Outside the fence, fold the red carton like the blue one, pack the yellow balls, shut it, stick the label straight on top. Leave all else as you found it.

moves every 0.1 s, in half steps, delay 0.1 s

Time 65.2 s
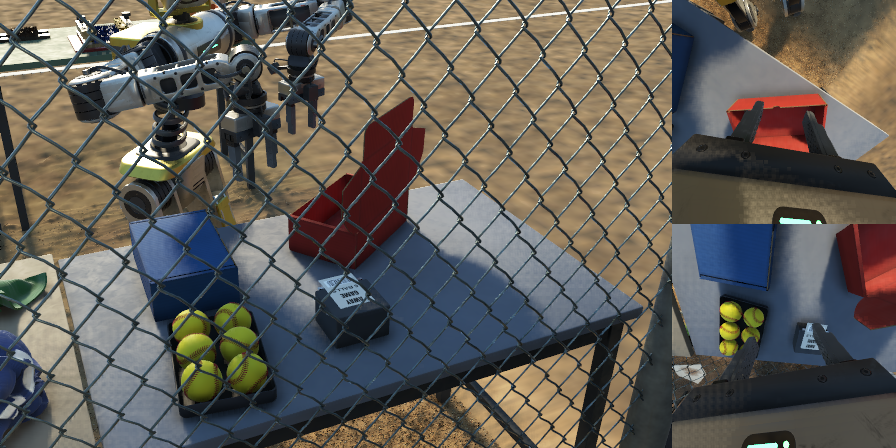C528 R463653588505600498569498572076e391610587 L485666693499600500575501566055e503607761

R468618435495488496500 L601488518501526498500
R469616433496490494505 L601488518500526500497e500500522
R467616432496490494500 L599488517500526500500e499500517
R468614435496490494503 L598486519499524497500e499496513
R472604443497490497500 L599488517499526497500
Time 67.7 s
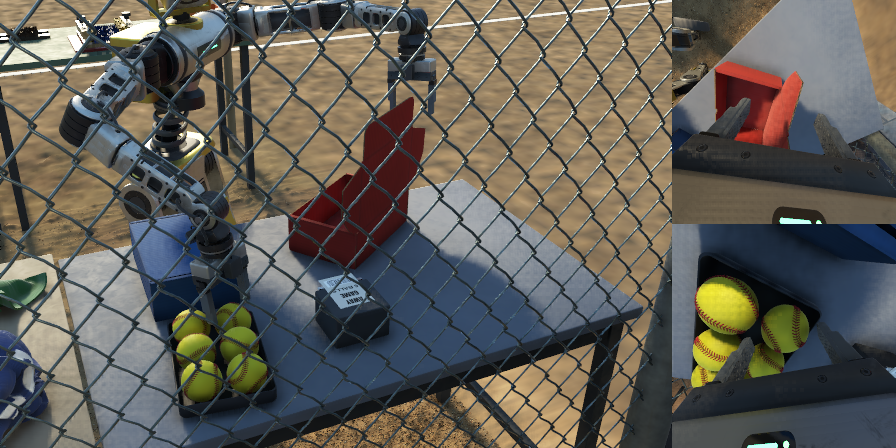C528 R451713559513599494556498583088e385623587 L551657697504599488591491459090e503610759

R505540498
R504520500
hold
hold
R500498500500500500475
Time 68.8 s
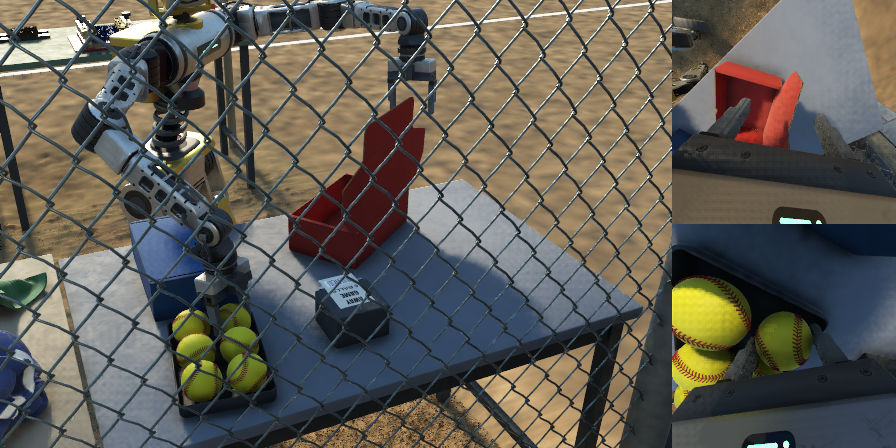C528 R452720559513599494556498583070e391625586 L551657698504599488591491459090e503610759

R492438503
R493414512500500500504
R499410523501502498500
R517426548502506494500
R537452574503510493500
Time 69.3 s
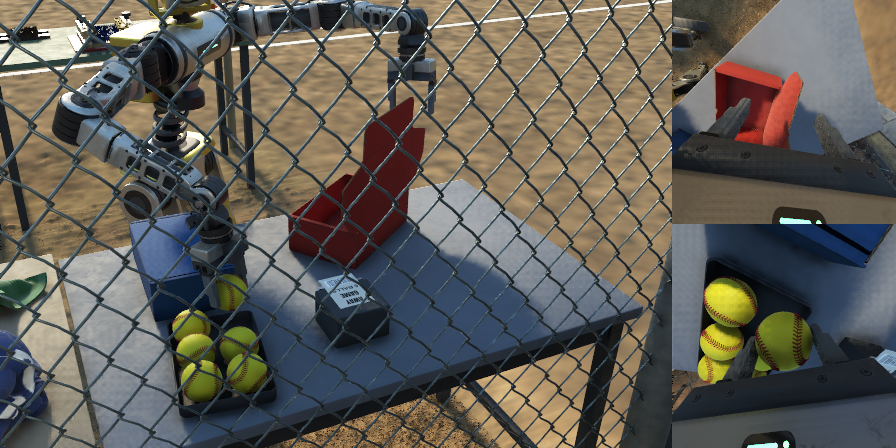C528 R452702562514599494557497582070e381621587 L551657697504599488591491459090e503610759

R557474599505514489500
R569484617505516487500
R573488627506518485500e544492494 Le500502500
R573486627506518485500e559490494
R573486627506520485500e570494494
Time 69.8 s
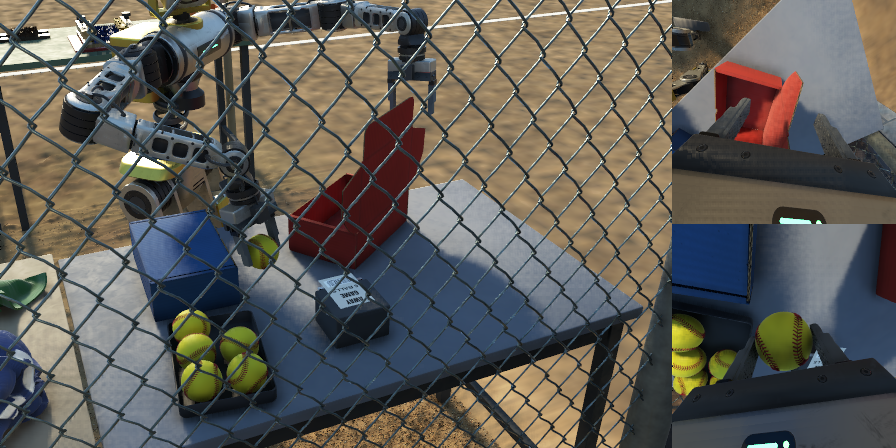C528 R467696591524597495567487573070e385620587 L551657697504599488591491459090e503610759

R570488628508520486500e578492500
R570486628509520484500
R571484627509522484500
R570486628509522484500
R570490628509520484500e616508533
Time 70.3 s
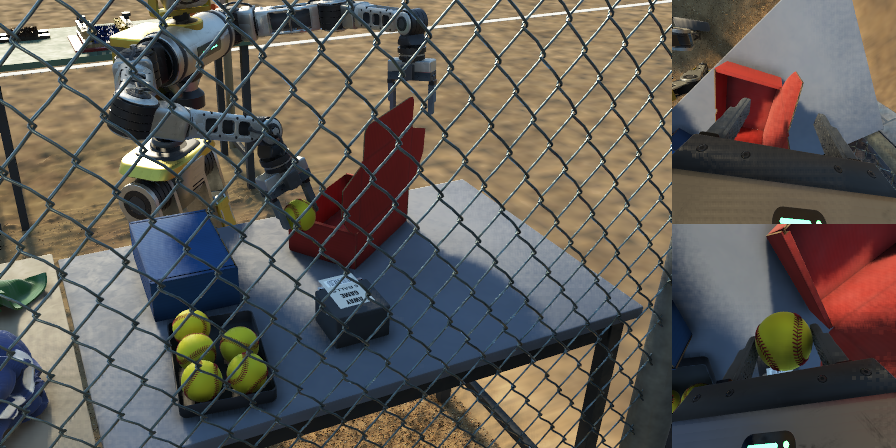C528 R486693625535593496577474559070e407619588 L551657697504599488591491459090e503610759

R571494627506520485500e623508548
R572496625505520487500e621514563 Le500500500
R574500626505518487500e616520576
R574502626505516487500e607524587
R570508618505516487500e593532595
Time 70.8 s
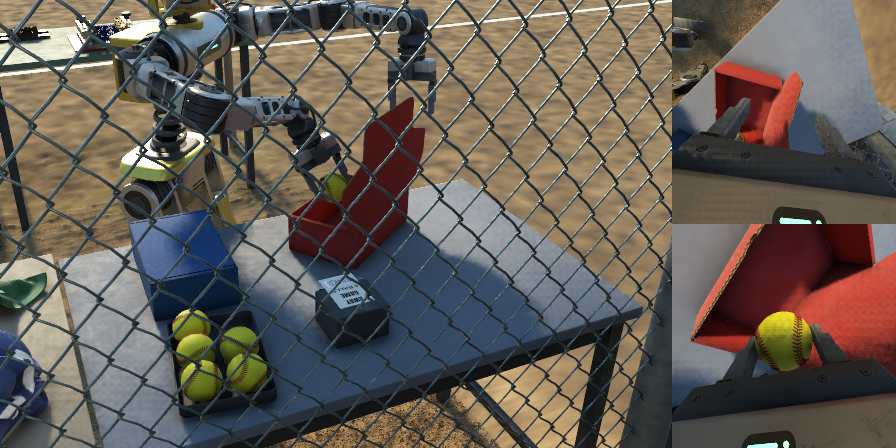C528 R505692659546589493582461543070e439622602 L551657697504599488591491459090e503610759

R570516604505516487500e576534594
R565538574504512491500e553538580
R563560541e535542566
R558578511501502498500e519546549
R554584494e511546541
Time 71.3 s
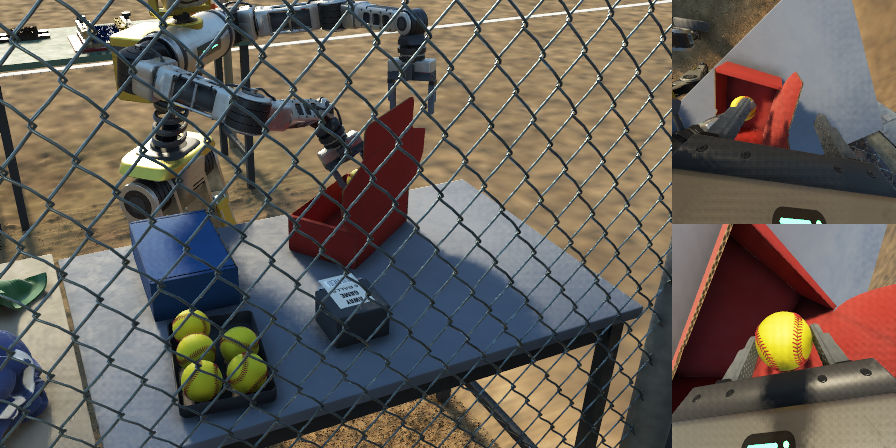C528 R522702680551586491582454534070e457632625 L551657698504599488591491459090e503610759

R545574486
R536560487
R526546489
R518534492500500500510
R511518494
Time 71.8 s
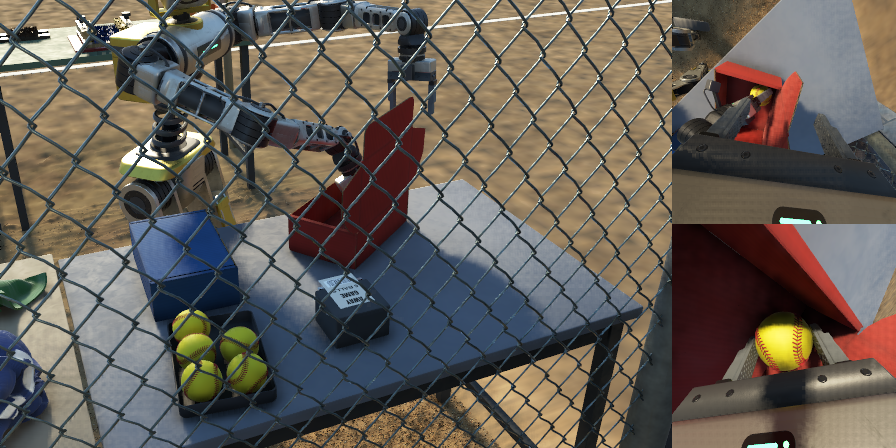C528 R532718679551585491582454533070e459642635 L551657698504599488591491459090e503610759

R503506497
hold
hold
hold
R487476501
R470450505e498466469
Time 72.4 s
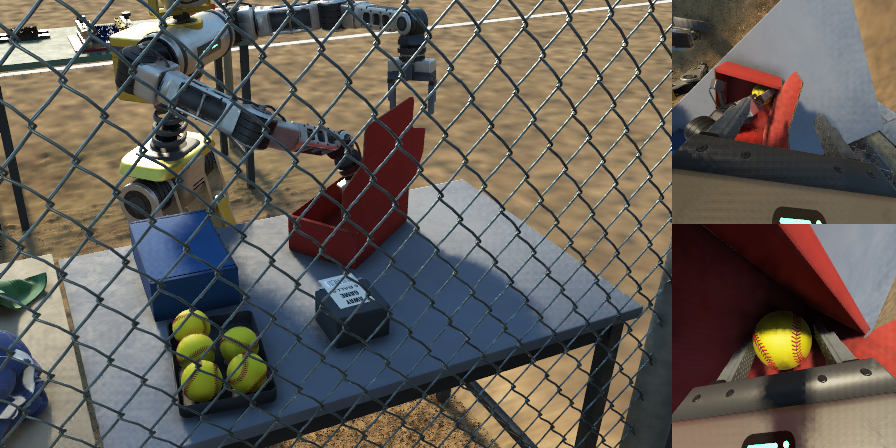C528 R533720678551585491582454533080e459644636 L551657698504599488591491459090e503610759

R455422510e497450460
R442408509e491448453
R439406496e483446446
R438418477499498502500e476450443
R439440444501494507500e460454429
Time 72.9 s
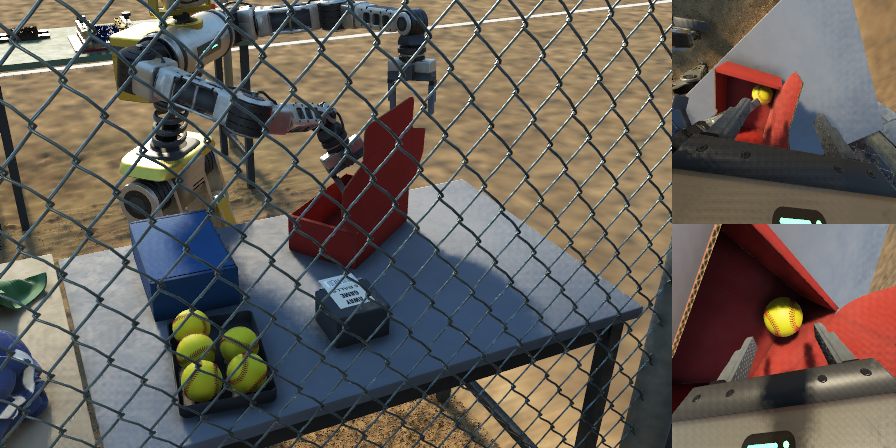C528 R521700679552585491582454533080e457632625 L551657698504599488591491459090e503610759

R438462414504492512503e438462414
R438476392505490515500e416470405
R436484383504488517500e400476407
R434488378502488516500e392476416
R433490379502490516500e388480430
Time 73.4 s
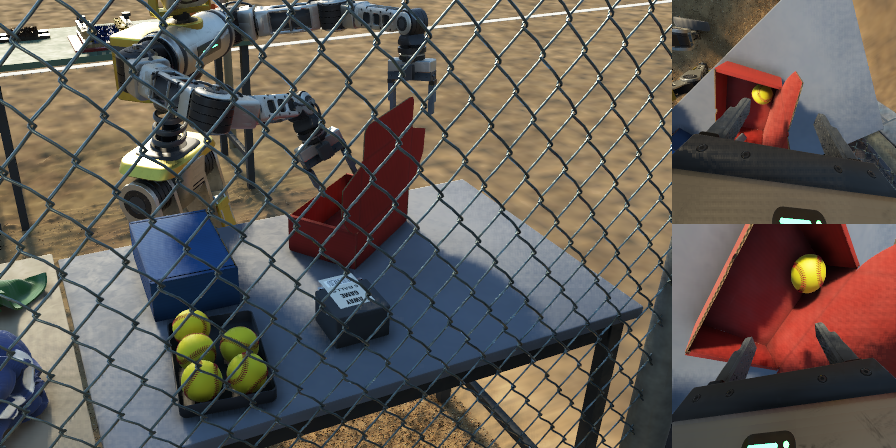C528 R505689657544590497583461539083e439622602 L551657697504599488591491459090e503610759

R428494380499490517500e391484444
R426496381494490519500e398484460 Le500496500
R421502381491490522500e406490472
R419506382491490522503e409498480
R419506382491490522500e412496488
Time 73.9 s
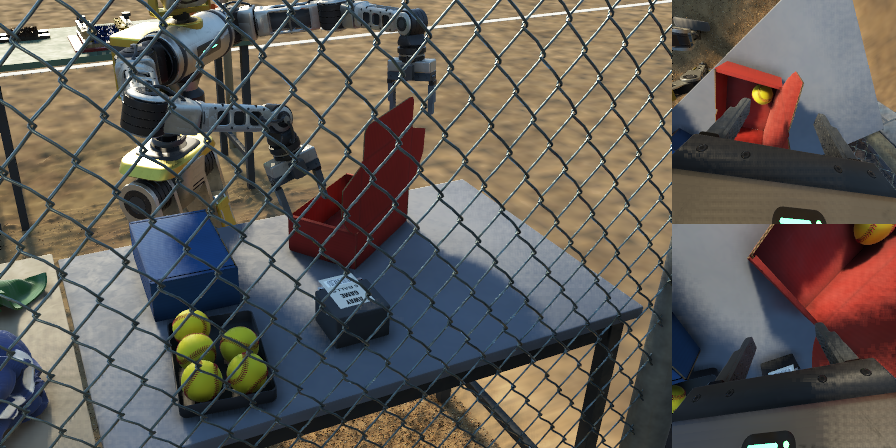C528 R486688625529596498585476547083e410618588 L551657698504599488591491459090e503610759

R416506383489490521500
R416506383489490521500
R415510385489492521500
R415518387489494521500
R413528391486496518503
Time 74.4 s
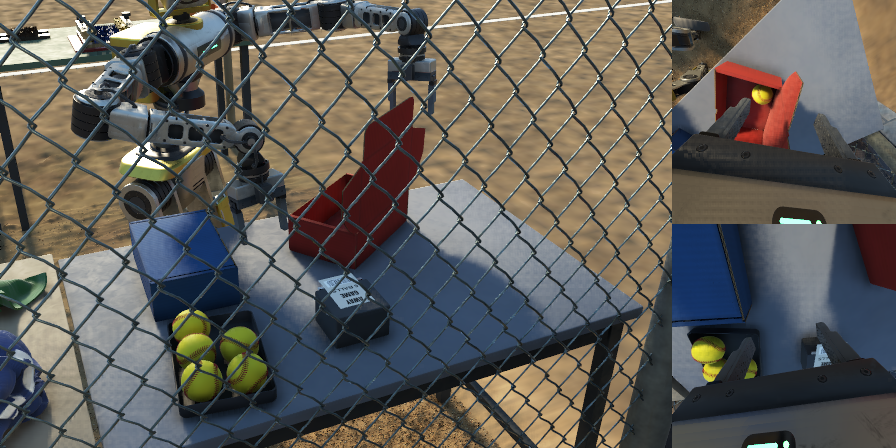C528 R464690593511599491583496556086e388619586 L551657698504599488591491459090e503610759

R412538394484498517500
R414544400483500515500
R422542412484500513500
R432538424487500510500
R450528443491500507500
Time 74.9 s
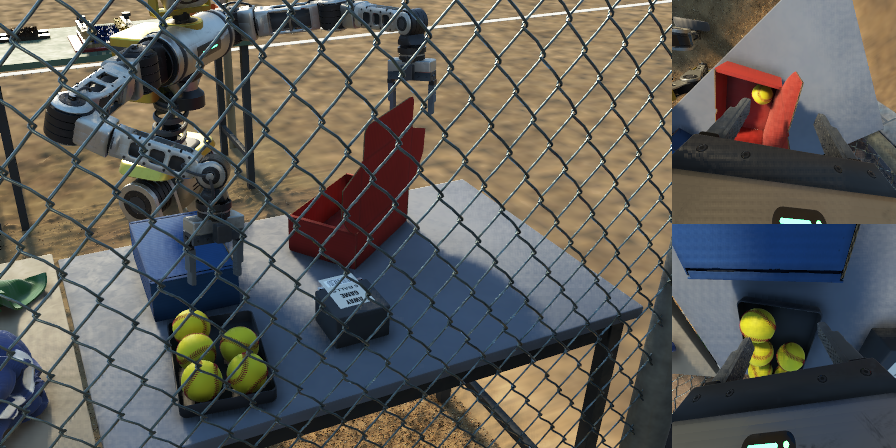C528 R441699566497598479581515557089e376621588 L551657697504599488591491459090e503610759

R466520462491502505500
R484510481
hold
R500500500
hold
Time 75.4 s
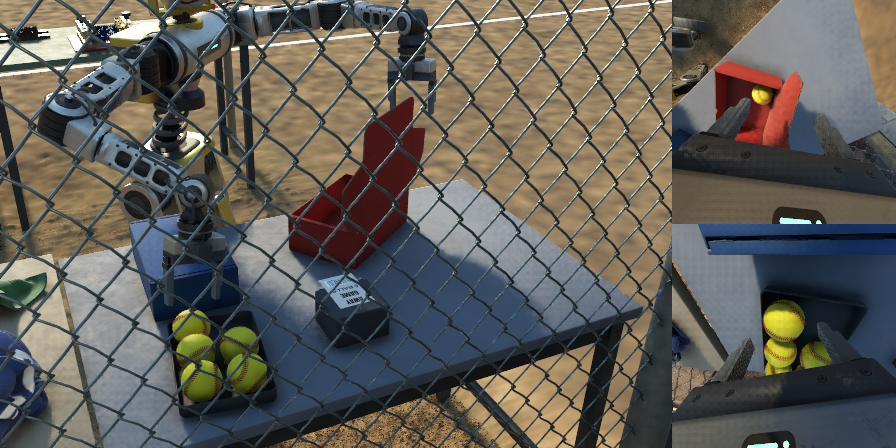C528 R433704557493596473581521555089e374622589 L551657698504599488591491459090e503610759

R500502500
R498520495
R496540488
R494556482
R494558482
R493552486e527504492
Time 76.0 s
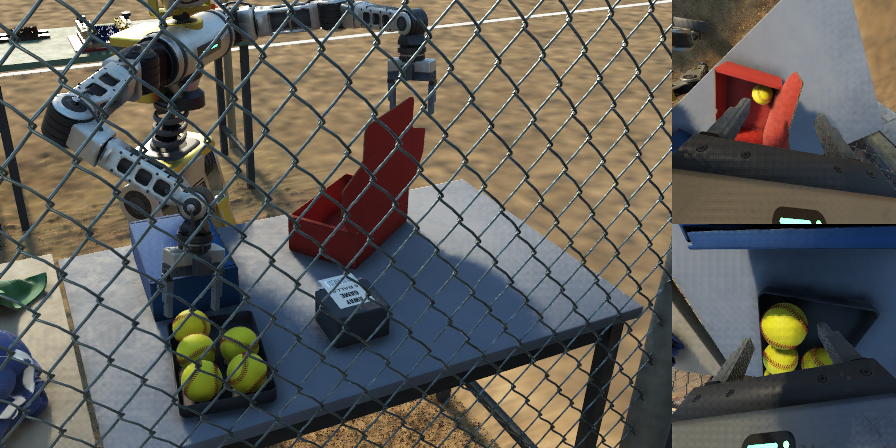C528 R433711555493596473581521555089e377623588 L551657697504599488591491459090e503610759

R496538490
R499518493
hold
R500500500
R500500500500498500474
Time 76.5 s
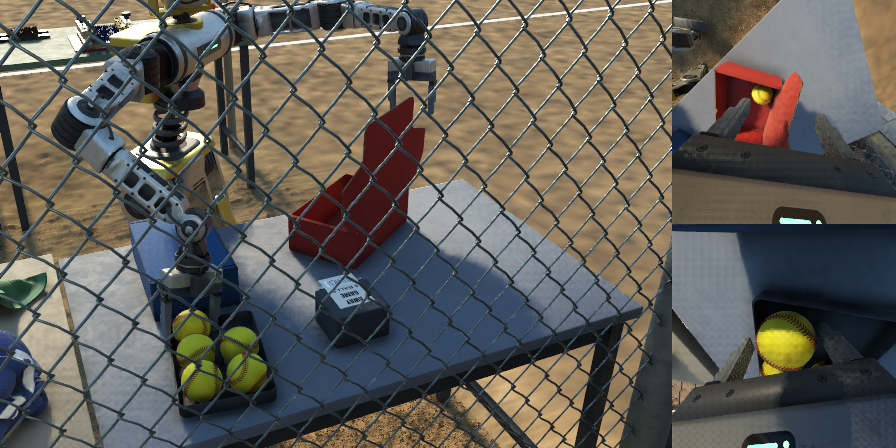C528 R431720552493596473581521555089e381624587 L551657697504599488591491459090e503610759

hold
R500500500
hold
hold
hold
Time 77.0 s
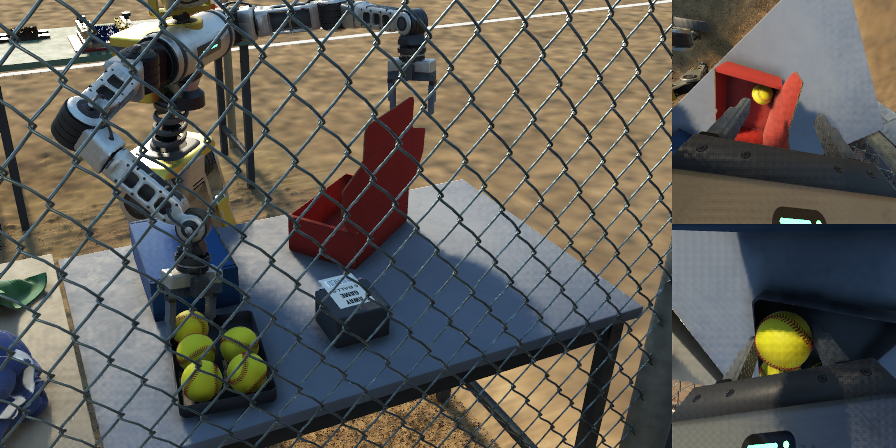C528 R432720552493596473580521556070e381624587 L551657697504599488591491459090e503610759

hold
R503472508
R506442518
R510416528
R518410540500502500500
R541426558500504494500
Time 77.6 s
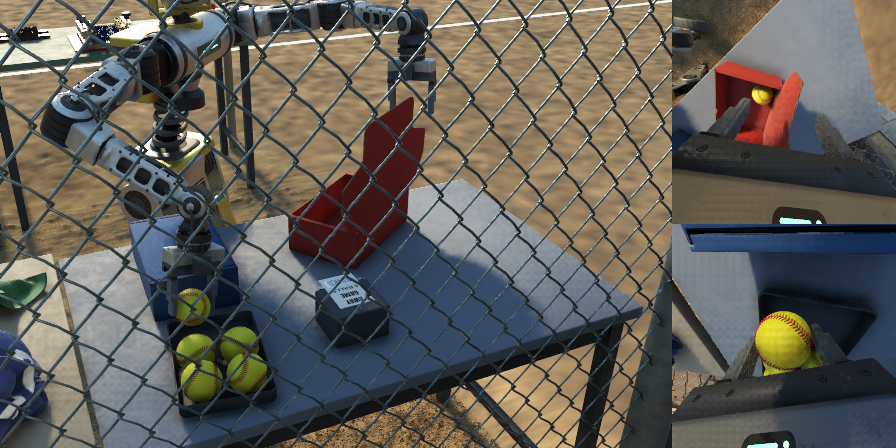C528 R433707557493596473580521556070e376622588 L551657698504599488591491459090e503610759

R564450576499506487500
R581470592498508484500
R590480602499510482500
R592484607499510482500e571492486
R594484608499510480500e584490489
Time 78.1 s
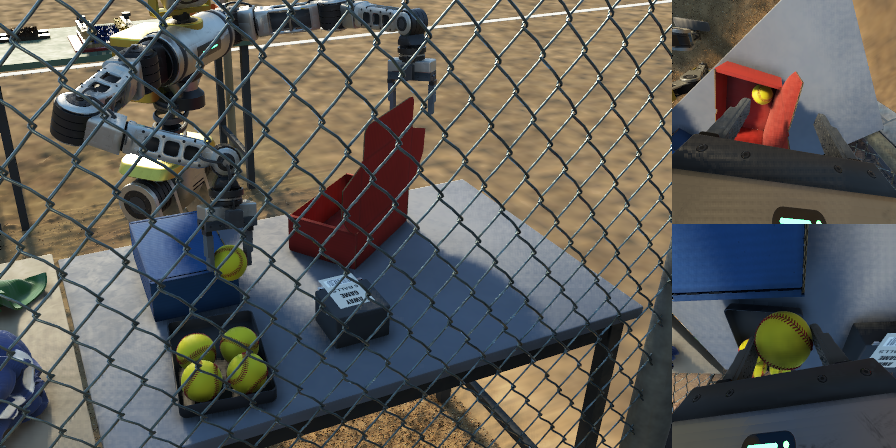C528 R452696580503596472586511550070e380621587 L551657697504599488591491459090e503610759

R591484609499510482500e597490495
R586484611499512487500e611492504
R584482612498514488500e620496513
R583484614498514488500e622500524
R582492616499512487500e625502538
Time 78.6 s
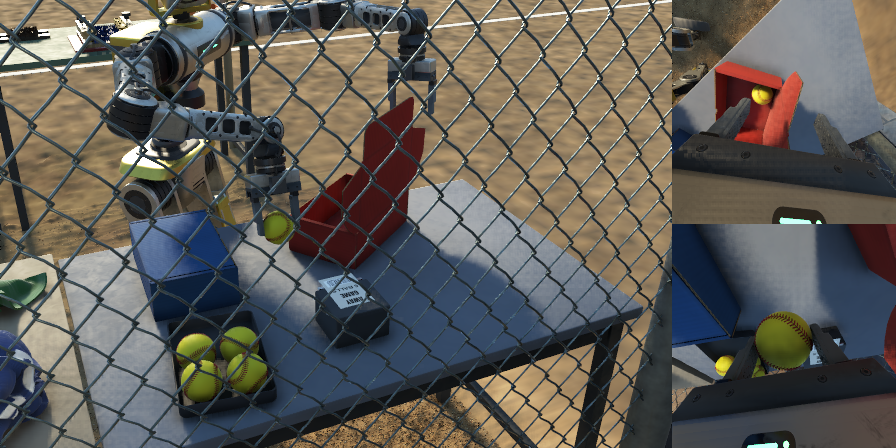C528 R475692609513594469592501540070e407619588 L551657697504599488591491459090e503609759

R582496616500512485500e621504548
R580500615499512482500e616508561
R578504614499510482500
R574512604499508482500
R566518588498508484500
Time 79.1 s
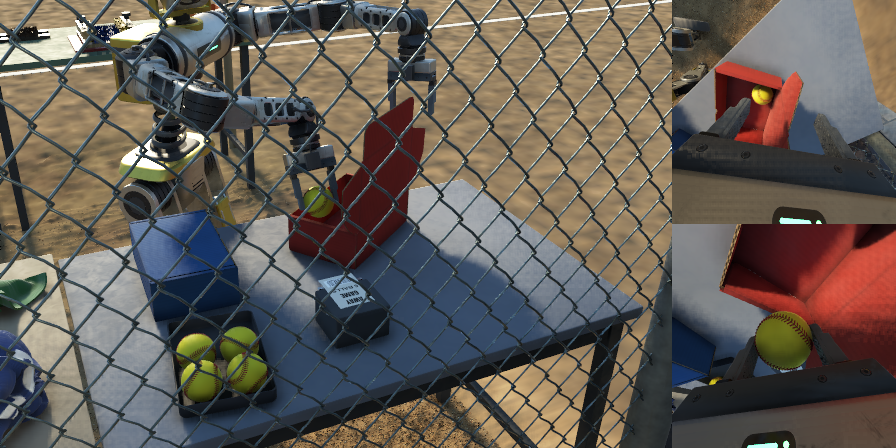C528 R496692640522591466595488530070e439621602 L551657698504599488591491459090e503610759

R555538555498506488500
R545558521500502494500e530530538
R537578489502500496500e512536522
R529584471e505540515
R522576468
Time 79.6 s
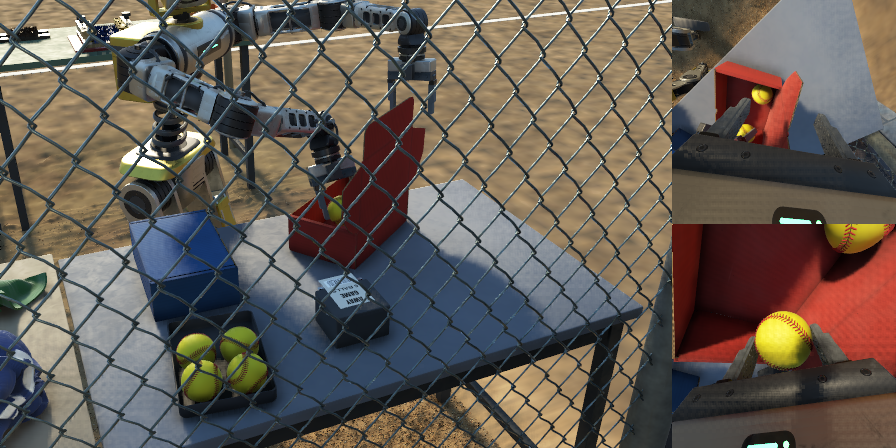C528 R509706648528589464595481526070e451630616 L551657697504599488591491459090e503609759

R518558473500500500504
R513542479
R509532484500500500510
R504520491
hold
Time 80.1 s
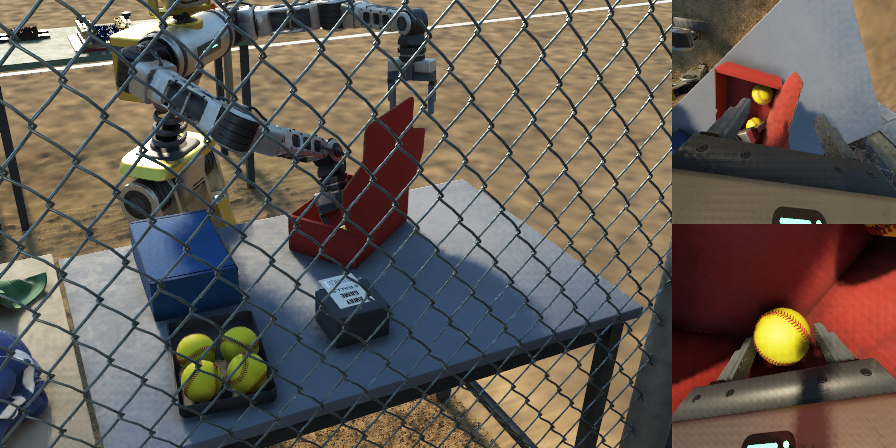C528 R513719643527589464595481526080e451638618 L551657698504599488591491459090e503610759

R500500500
hold
hold
R492472510
R482444523
R476416533e500454485
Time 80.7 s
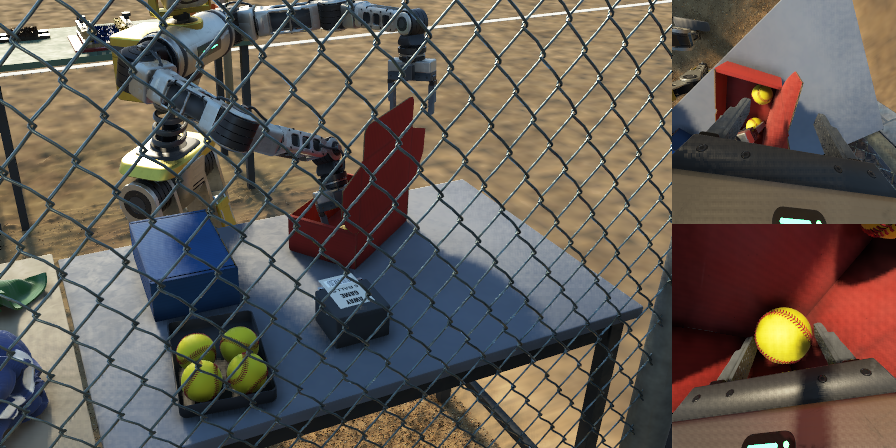C528 R512716644528589465595481526080e451637617 L551657697504599488591491459090e503610759

R468404535e500446485
R464408520e493446480
R459426494504504502500
R454452453509508499500
R448474416513512501503
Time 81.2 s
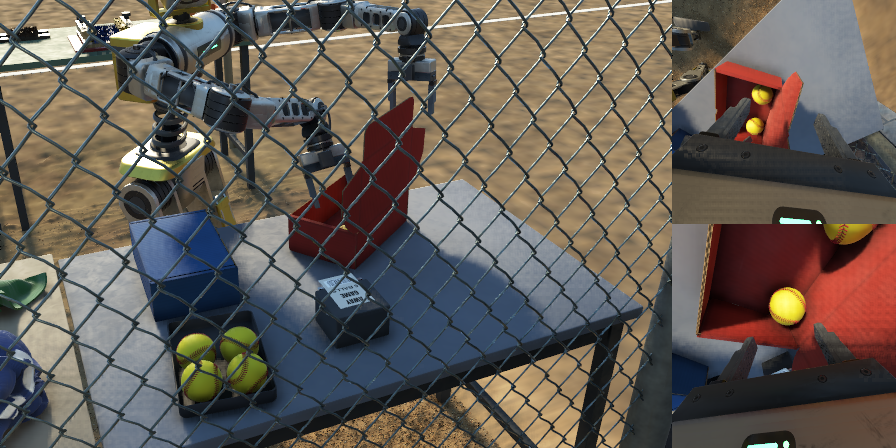C528 R503694648527590466595480524080e448625612 L551657698504599488591491459090e503610759

R442488389517514501500e394488417
R438492377517516501500e377484421
R436496372516518502500e376490438
R438496373516520504500e379492452
R439496369514524503500e384496467 L500500500
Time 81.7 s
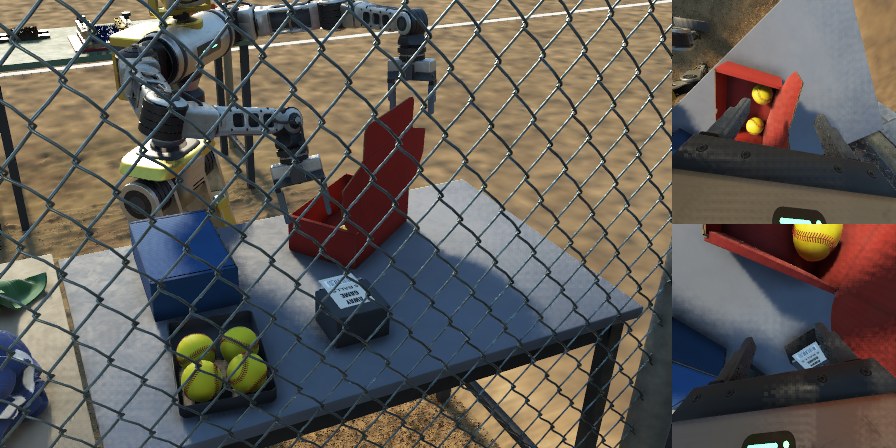C528 R487691617522594476597479508083e421621592 L551657697504599488591491459090e503610759

R440498367512524503500e396500479
R440500367511524505503e412496488
R439502369513526505500e429498494
R441504370513526505500e444500499
R443512371514526503500e461502501
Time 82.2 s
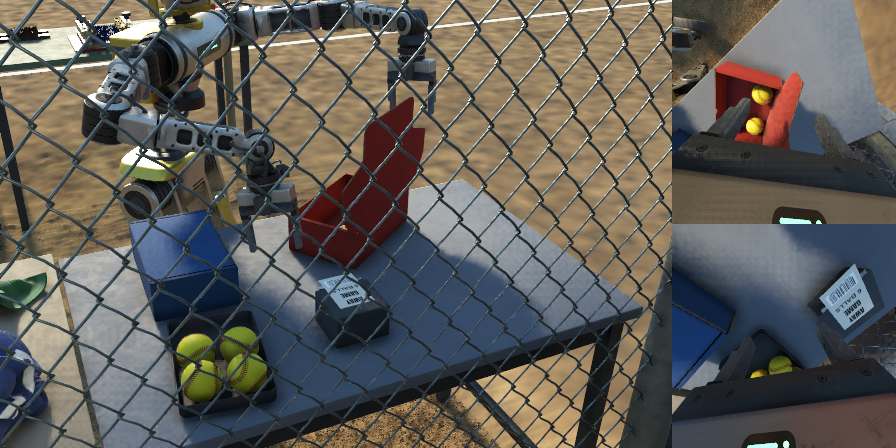C528 R471691582514598484597483483086e395621586 L551657698504599488591491459090e503610759

R446526369510528502500
R449538373506528500503
R456542387504526500500
R464542403505524498500
R474534427503518499500
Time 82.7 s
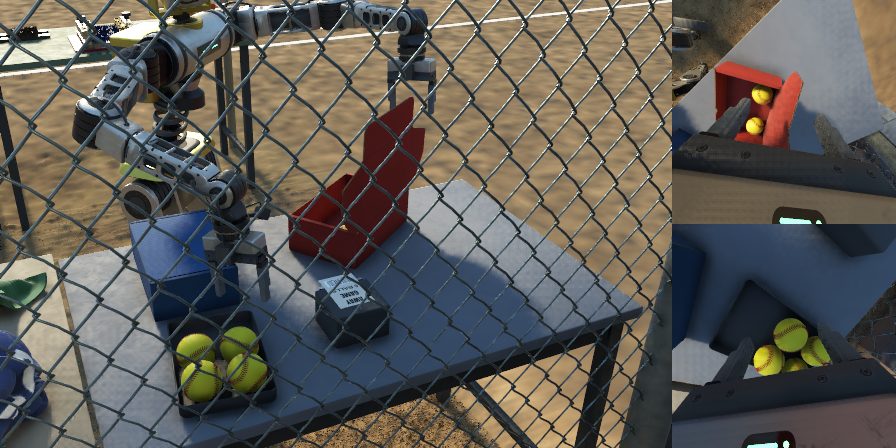C528 R458699549510599490590486459089e390623586 L551657697504599488591491459090e503610759

R483524452502512501500
R493512475500506500500 L500500500
hold
hold
hold
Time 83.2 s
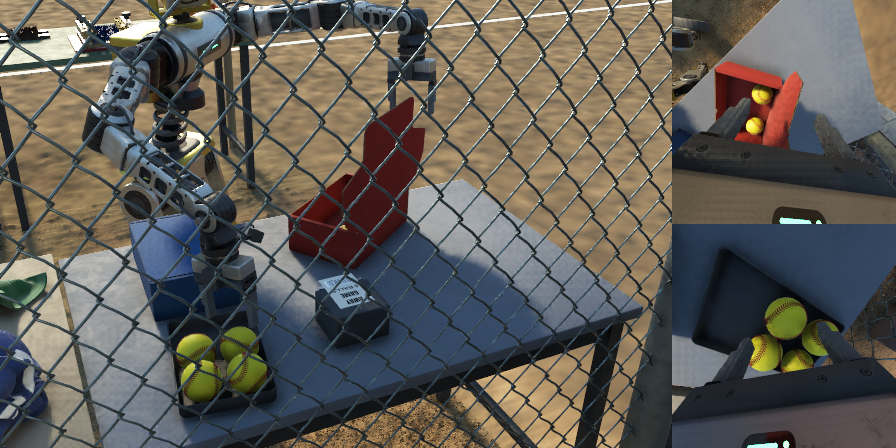C528 R455704540510599490586486452089e395625586 L551657697504599488591491459090e503610759

R503522497
R506544492
R508560490
R509560489e542524509
R506552490
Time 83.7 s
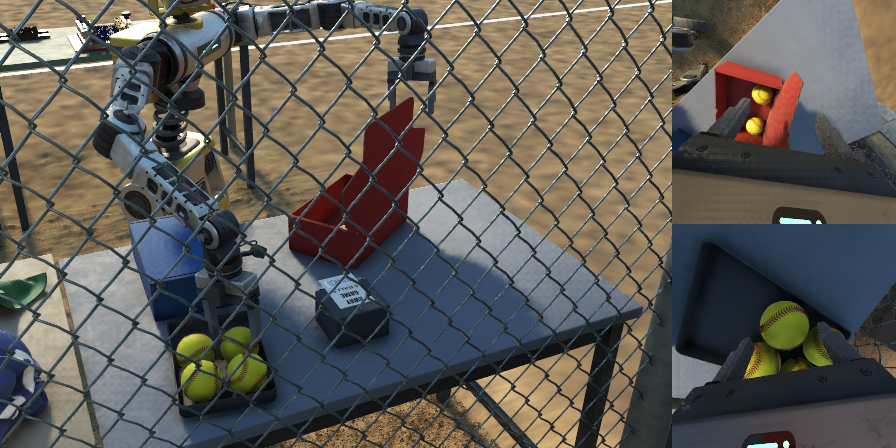C528 R457713539510599490586487452089e400629587 L551657697504599488591491459090e503610759

R506538492
R502522496
R500508500
hold
R500500500500500500474
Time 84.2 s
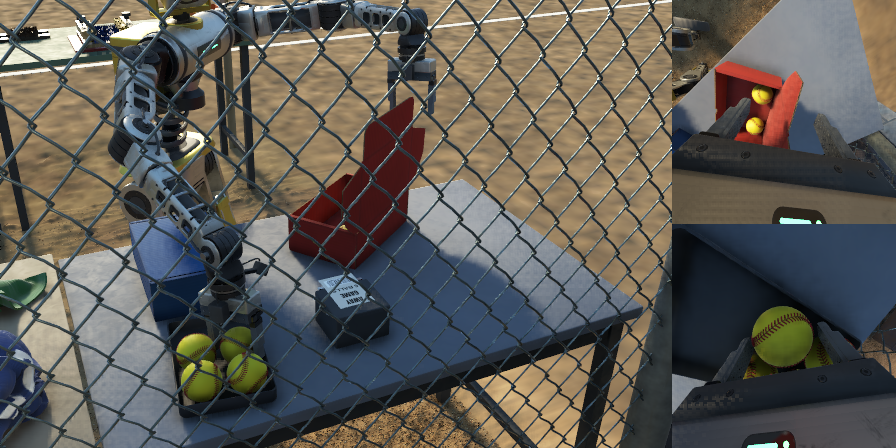C528 R457720538510599490586486452089e406634589 L551657697504599488591491459090e503610759

hold
hold
hold
hold
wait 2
R497470503500500500504
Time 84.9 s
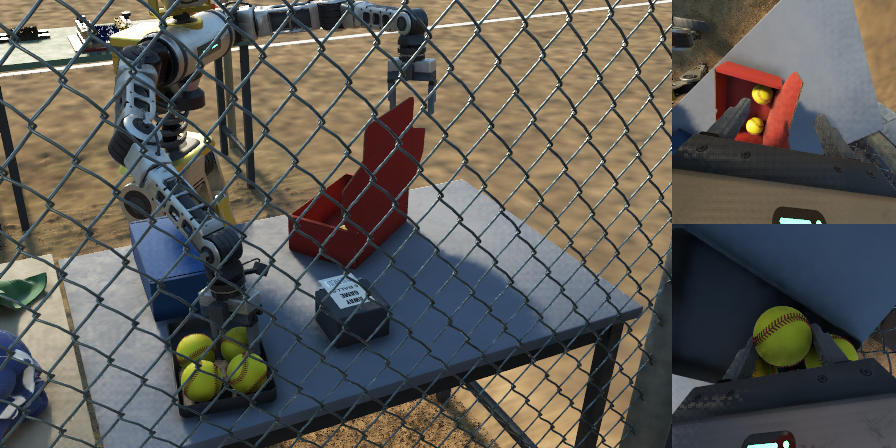C528 R457720537510599490586486452070e406634589 L551657697504599488591491459090e503610759

R495438507
R494414515
R497410527
R512426550499494497500
R530452575497486497500
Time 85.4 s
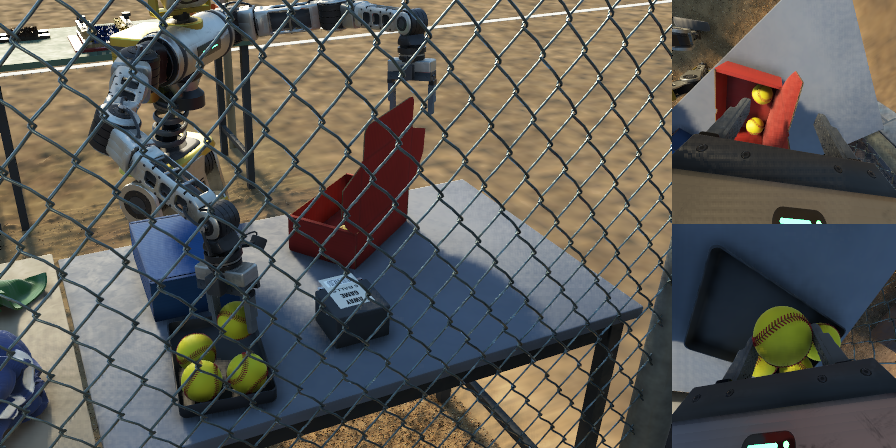C528 R456705541510599490586486452070e396625586 L551657697504599488591491459090e503610759

R545474601495482496500
R554486620496480494500
R557490629496478494500e503494499
R558490632496478494500e518492499
R558488632494478493500e530494500
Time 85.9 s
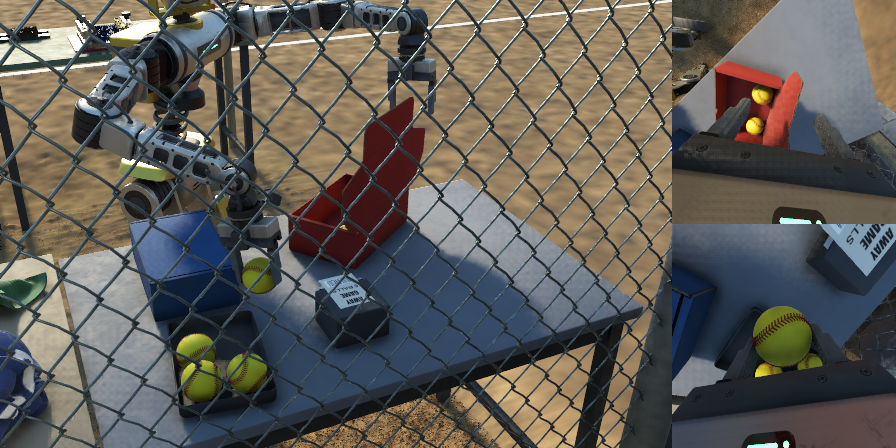C528 R467697568516598488592481467070e390622586 L551657697504599488591491459090e503610759

R558488632492478492500e543498500
R556486631492476492500e553498502
R554486631490476492500e569498507
R554486631490476492500
R556486631490476492500
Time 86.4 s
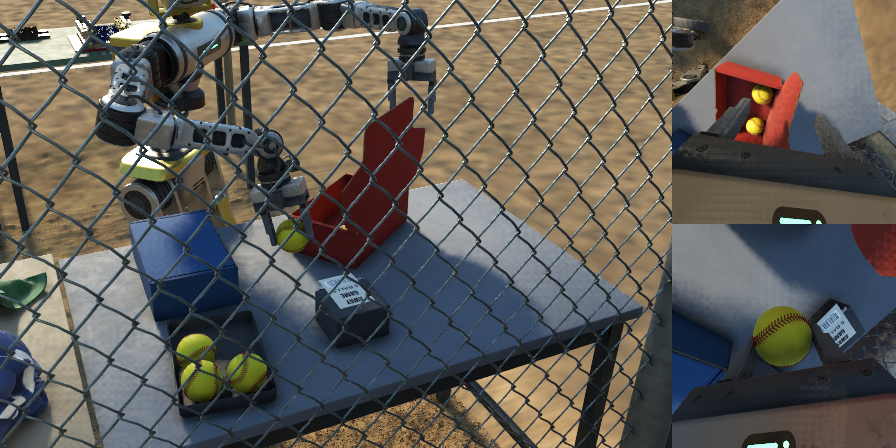C528 R482694603526595484595473488070e403621587 L551657697504599488591491459090e503610759

R556490631491474490500
R558496632492472488500e600504537
R558500632493470484500
R558502632494470482500
R556510622496470483500e583522556
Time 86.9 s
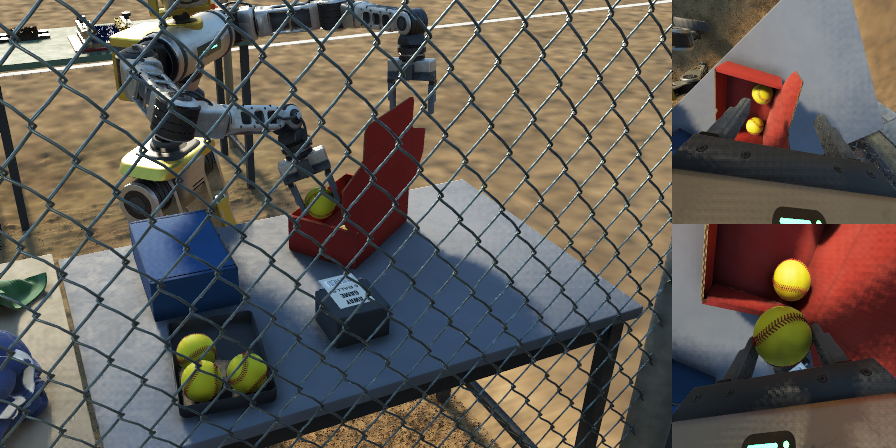C528 R497692638539591484592463514070e428623595 L551657697504599488591491459090e503610759

R555518607495472485500e572522556
R556540575497480490500e557528551
R557560541500490496500e543540548
R556578510e529544540
R552584493e520544534
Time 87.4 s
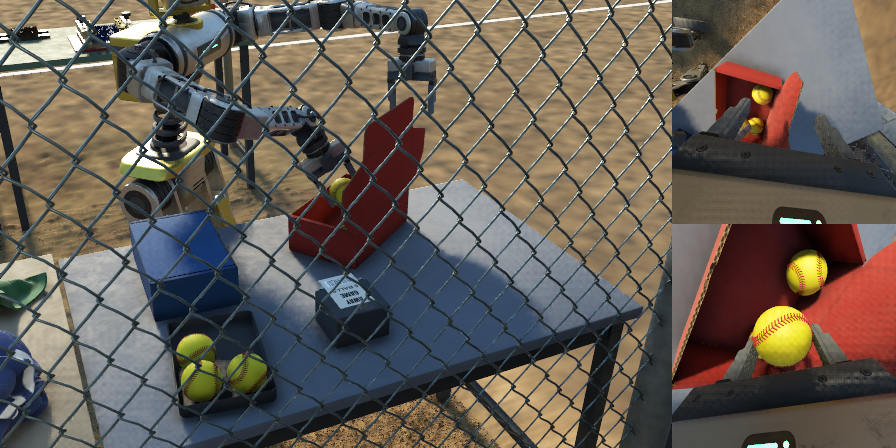C528 R512700662551586491583454533070e446630610 L551657697504599488591491459090e503610759

R542572487e513538527
R533558488e508532523
R524544488e509524521
R518532492498500499510
R511518494
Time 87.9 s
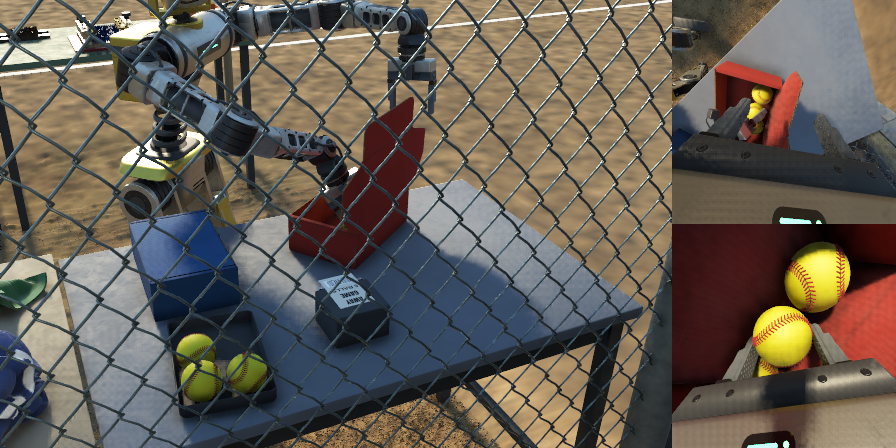C528 R523717661551586491582454533070e450640618 L551657697504599488591491459090e503609759

hold
hold
hold
hold
R484474502
R467446506
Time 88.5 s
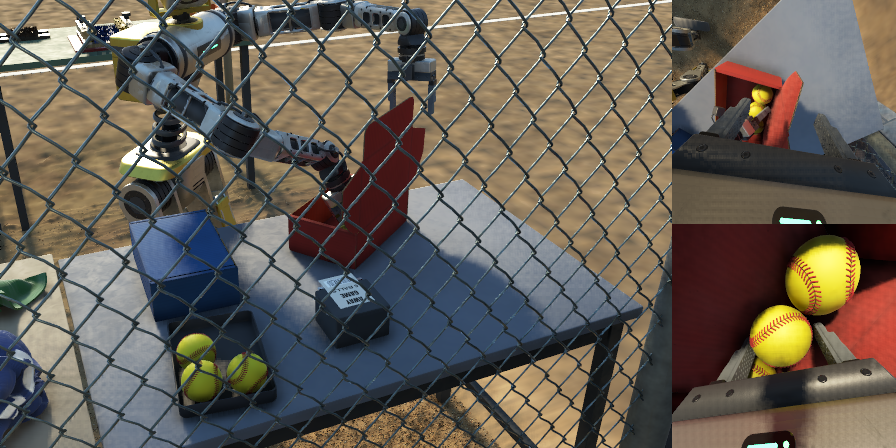C528 R524720661551585490582454534080e451641619 L551657697504599488591491459090e503610759

R451416510e482454460
R440402508e479442457
R437404491499500502500e470442453
R433420468498498506500e455448447
R433446431496496509500e435454438
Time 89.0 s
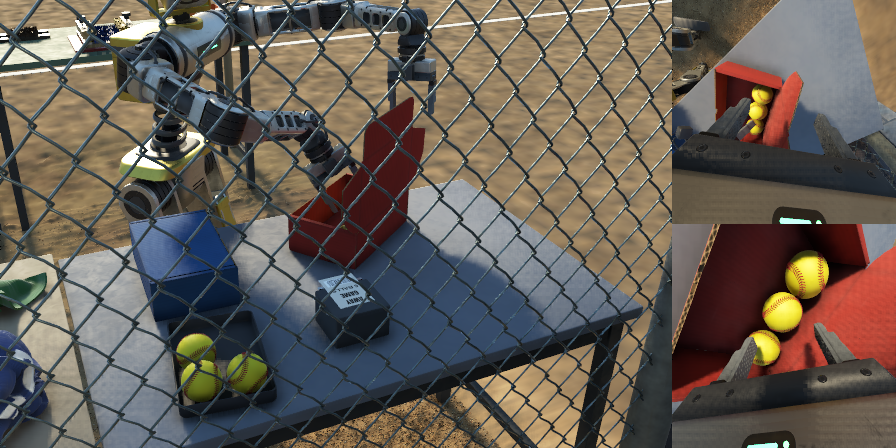C528 R511699661551585490582454534080e445630609 L551657698504599488591491459090e503610759

R433468399494494515503e413460432
R434482378491492518500e401464435
R432486370491492518500e392472442
R431488368491492518500e385478453 Le500502500
R429488367491494518500e384484465 Le500502500
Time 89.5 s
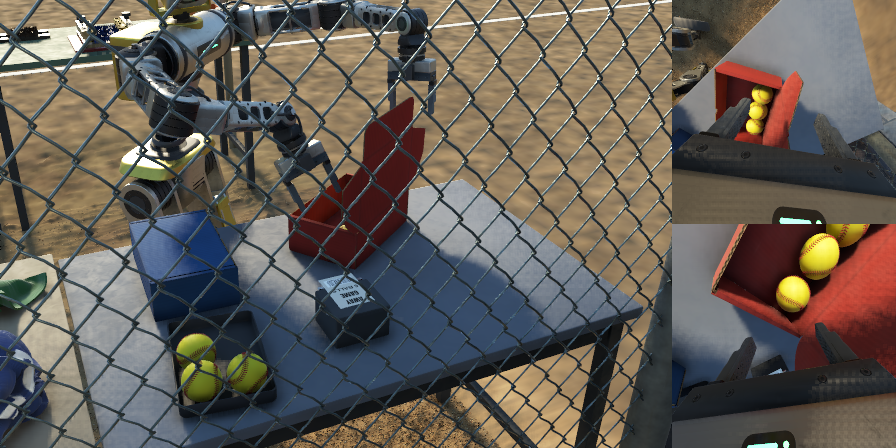C528 R494690635542590488585467541083e422620592 L551657697504599488591491459090e503609759

R429490369492494518500e387492475
R429494369492492518503e393496486
R430496370493492517500e403500495
R430496372493492517500e418506501
R428496371492492518500
